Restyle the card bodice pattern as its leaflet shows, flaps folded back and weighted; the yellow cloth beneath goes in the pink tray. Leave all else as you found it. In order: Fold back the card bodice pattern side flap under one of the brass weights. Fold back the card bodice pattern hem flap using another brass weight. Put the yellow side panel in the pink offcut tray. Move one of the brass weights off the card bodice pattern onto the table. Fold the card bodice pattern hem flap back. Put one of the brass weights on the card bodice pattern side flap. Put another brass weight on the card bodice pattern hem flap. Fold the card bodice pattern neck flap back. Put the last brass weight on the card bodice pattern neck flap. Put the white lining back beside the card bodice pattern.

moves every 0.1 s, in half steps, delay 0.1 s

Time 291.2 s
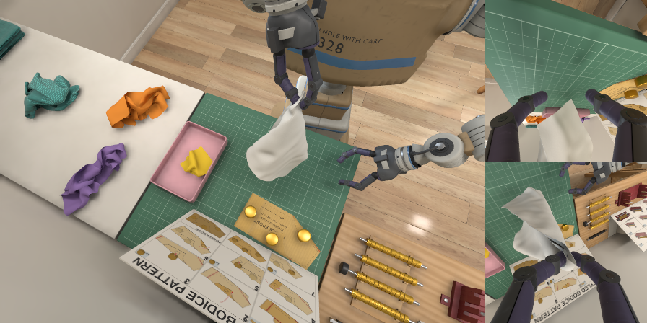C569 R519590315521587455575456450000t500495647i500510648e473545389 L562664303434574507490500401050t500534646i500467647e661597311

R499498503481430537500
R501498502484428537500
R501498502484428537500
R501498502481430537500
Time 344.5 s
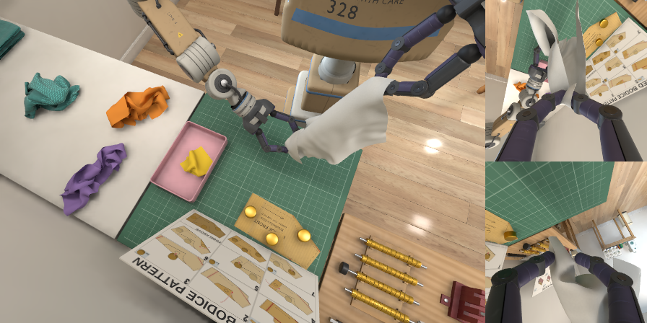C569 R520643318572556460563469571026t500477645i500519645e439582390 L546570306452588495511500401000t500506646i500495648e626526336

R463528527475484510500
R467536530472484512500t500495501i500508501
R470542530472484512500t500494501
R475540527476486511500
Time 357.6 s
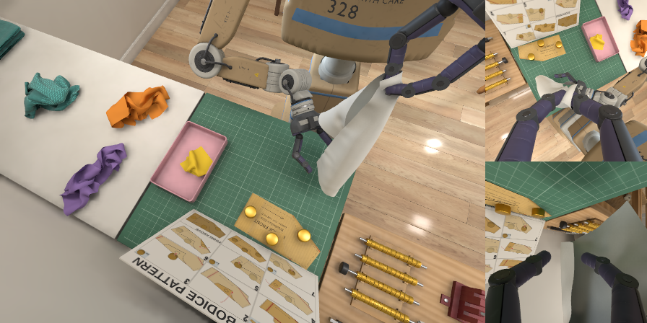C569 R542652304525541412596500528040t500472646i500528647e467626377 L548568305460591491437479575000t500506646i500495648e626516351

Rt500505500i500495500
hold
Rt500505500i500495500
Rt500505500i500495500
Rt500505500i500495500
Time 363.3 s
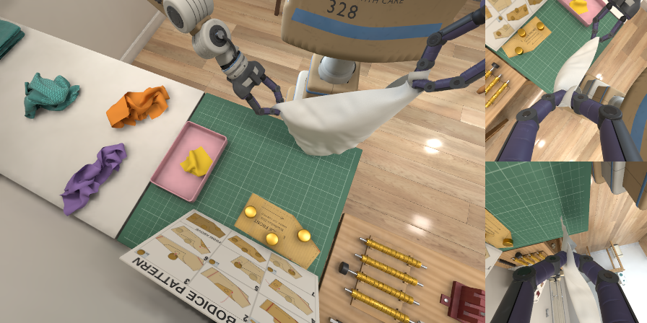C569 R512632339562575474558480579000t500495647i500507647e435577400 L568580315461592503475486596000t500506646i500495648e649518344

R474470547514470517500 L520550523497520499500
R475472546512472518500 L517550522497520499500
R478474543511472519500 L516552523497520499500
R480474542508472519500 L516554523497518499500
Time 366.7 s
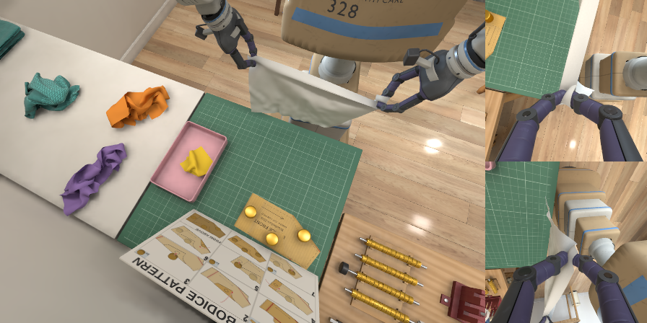C569 R498618366541591509526479594000t500496646i500507647e438558405 L574618330464592514517492598000t500506646i500495648e650528331

R499520498 L502520496
R498524497 L501524494502494499500
R497528492 L499528491501494502500
R495530489497500499500 L498530487501492502500
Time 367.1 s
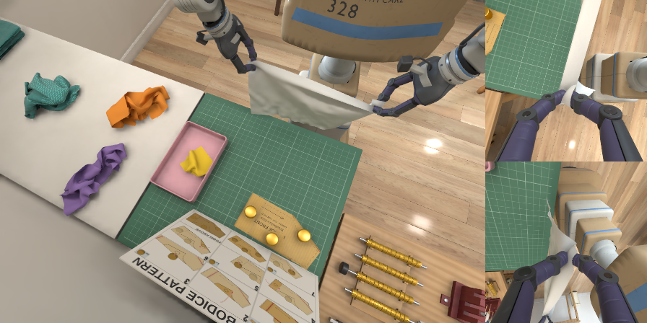C569 R498623365541591509526478594000t500496646i500507647e437560403 L573623329464592514514491599000t500506646i500495648e648531328

R493534486 L497536485501492502500
R492538484497502499500 L494540480502490503500
R487544473496502501500 L490542471502488506500
R482548462494504502500 L487548458503486508500
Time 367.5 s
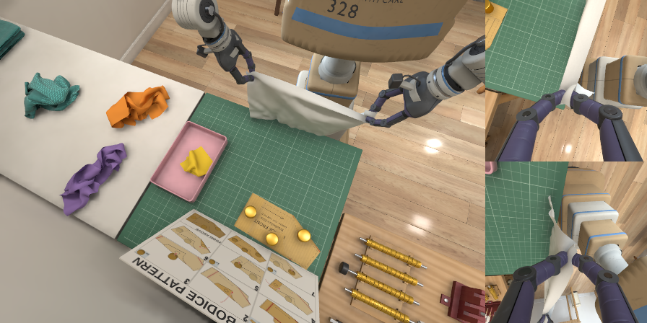C569 R496631362542590508526479594000t500496646i500507647e437563401 L571631326461591513509490599000t500506646i500495648e646537323

R478550452494506502500 L483552449503484508500e484550470
R473554446492506503500 L478554442504484509500e483554471
R471558442492508503500e508516468 L476558439502482511500
R473558441494510502500 L476560439502480511500
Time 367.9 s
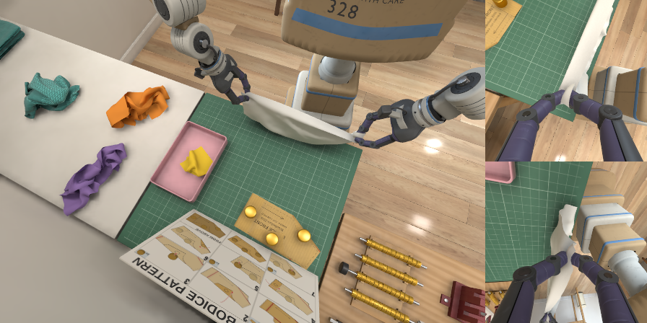C569 R492640352541591504528482594000t500496646i500507647e437566397 L566641317455588512501487599000t500506646i500495648e644545318

R472562440494510502500 L478564438502480511500
R471564442492510503500 L478564438502480511500
R471562442492510503500 L476560439501482509500
R471558442494510502500 L477558441499482510500
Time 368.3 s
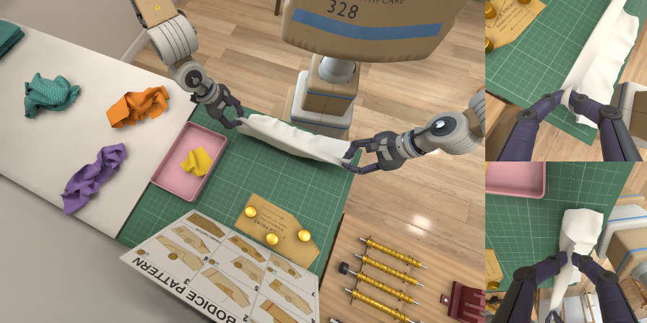C569 R486653340541591499534486593000t500496646i500507647e439571390 L561654304447585508489484598000t500506646i500495648e641559313

R471556442494508502500 L477554441499484510500
R473552446493508504500 L480552441499486510500
R474548447 L479548444498486511500
R478542452496506505500 L481542450498486511500
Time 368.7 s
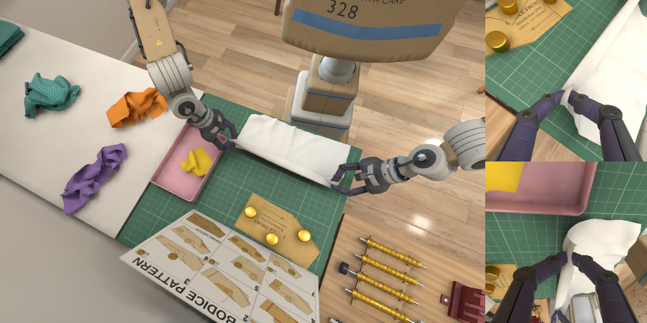C569 R480665328540591494539489591000t500496646i500507647e443576382 L555666292442581503481482596000t500506646i500495648e636573310

R479532458495504503500 L484532455498488508500
R481526465 L487524463497490507500
R484520470497502502500 L488518467497492507500
R488516475 L490516471499494506500
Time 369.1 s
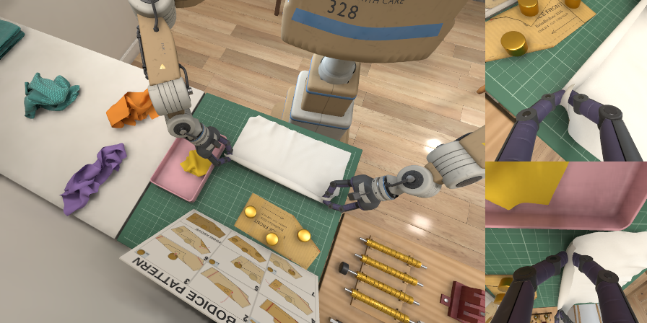C569 R475673318539592492541491591000t500496646i500507647e448581374 L550674283437577499475481595000t500506646i500495648e633584311

R490512478 L493512476498494504500
R491510480 L495508479498494504500
R494506484 L496504483498496504500
R496502491498500501500 L498502487498496504500
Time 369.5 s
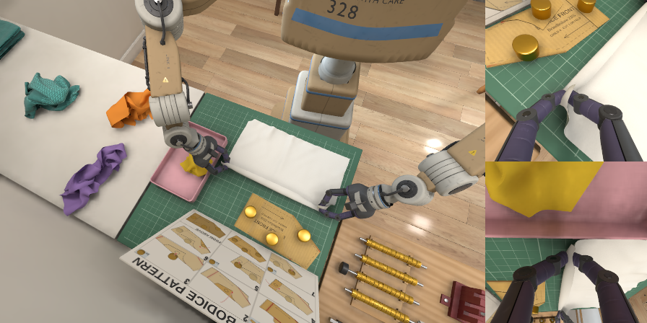C569 R472677312538592491541492591000t500496646i500507647e452584369 L548677277434575496472481594000t500506646i500495648e629591312

R497500495 L499498491
hold
hold
L504498502
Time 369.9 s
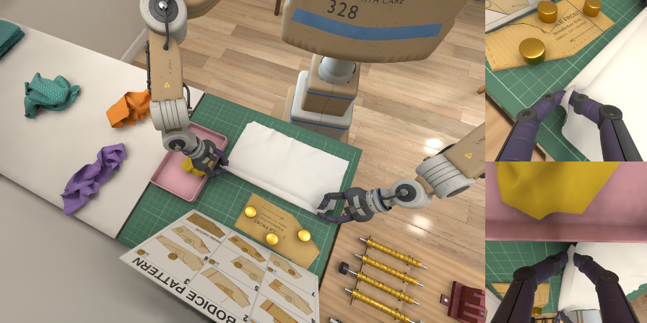C569 R472677311538592490541492591000t500496646i500507647e453584368 L547678275433574494471481594000t500506646i500495648e629592312

Rt500526484i500461474 Lt500476485i500538472
Rt500516490i500472483 Lt500485491i500527482
Rt500496497i500496495 Lt500503498i500502495
Rt500486499i500514499 Lt500516500i500484498
Rt500482500i500518499 Lt500518501i500480499
Rt500482501i500519501 Lt500516502i500480501
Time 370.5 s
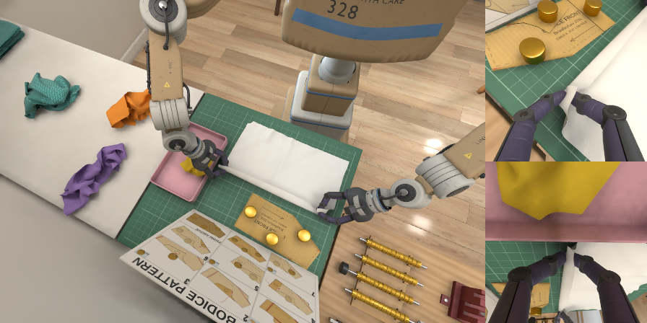C569 R471677311538592490542493591007t500488645i500511646e453584368 L547678275433574494471481594008t500515645i500490645e629592312

Rt500491501i500509501 L502496503t500506501i500490501
Rt500498500i500502500 Lt500501500i500498500
R504496502i500499500 Li500501500
Rt500501500 Lt500499500
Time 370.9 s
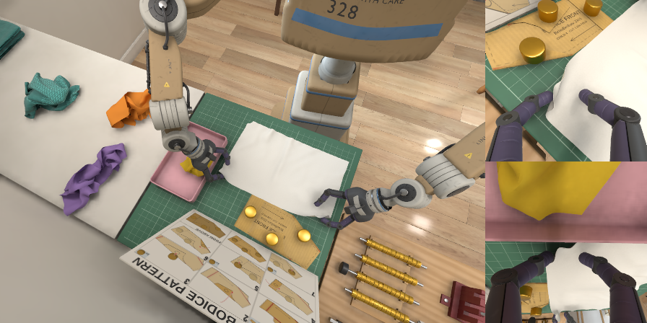C569 R471677311538592490541493591033t500475646i500524647e453584368 L547678275433574494471481594032t500525646i500476646e629592312

R504494502 L504494502t500499500
R502482503 L509482503
R501468504 L514470503
R499458506 L519460504
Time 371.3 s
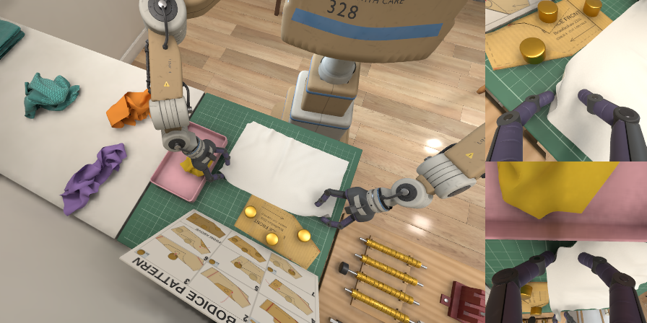C569 R471675311538592490542493591031t500476646i500523646e452582369 L548676275433574494470481594030t500524646i500477646e631589312

R499454506 L521458505
R497444509 L524444503
R496432515500500500500 L527434501
R491420523e487452523 L532420500
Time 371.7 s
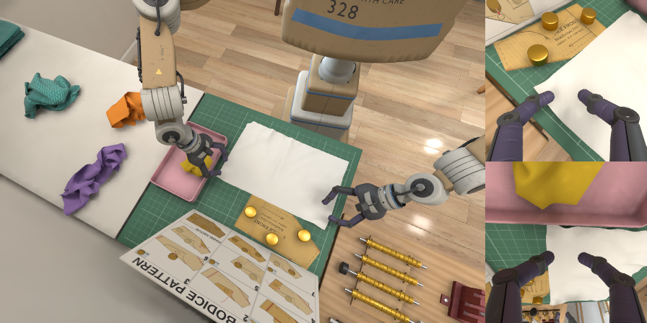C569 R470666312538592490542493591031t500476646i500523646e449576372 L552666276433574493470482594030t500524646i500477646e638580310

R491416530e483450528 L534414501
R490414531e487450528 L536412500
R491414530 L534414501
R492430524 L529430500
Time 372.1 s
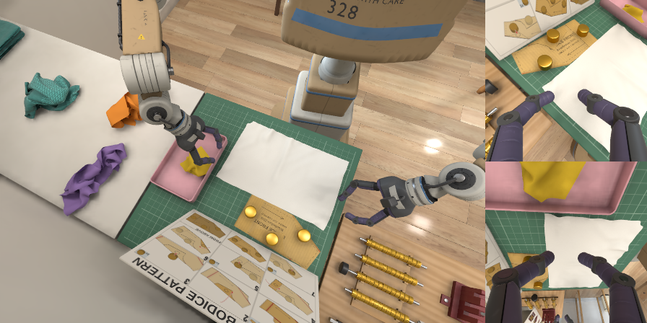C569 R468651317537592489542494591031t500476646i500523646e446568378 L558651275433574493470482594030t500524646i500477646e645569311

R495448518 L522446500
R499472510 L512470499
R502488506
L503496501
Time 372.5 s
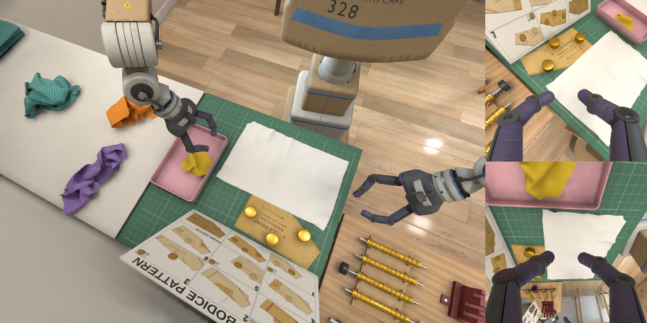C569 R466640320538592490542493591031t500476646i500523646e444562382 L562640275433574494470481594030t500524646i500477646e650562312

hold
hold
hold
hold
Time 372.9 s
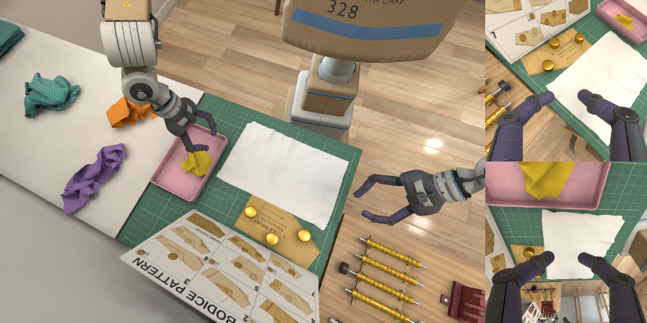C569 R466640321538592490542493591031t500476646i500523646e444562383 L562640275433574494471481594030t500524646i500477646e650562312

hold
hold
hold
hold
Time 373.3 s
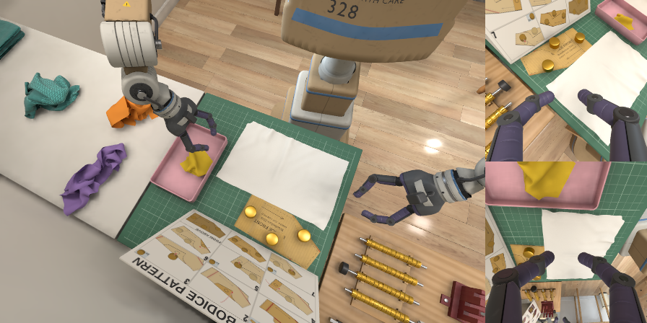C569 R466640321538592490542493591031t500476646i500523646e444562382 L562640275433574494471481594030t500524646i500477646e650562312

done
